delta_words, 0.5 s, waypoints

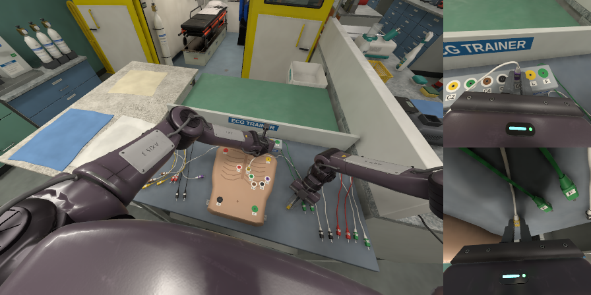R 313 700 192, -43 82 -39, 66 0 -75, 12. L 238 623 524, 40 57 72, 88 0 -48, 12. Base. Camera 718, 0 80 60, 100 0 0

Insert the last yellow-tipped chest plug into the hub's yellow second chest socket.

R right 1 down 1 away 1 tipaway 0 close 12 L left 5 up 4 near 9 tipnear 2 ccw 1 open 15 B500500500
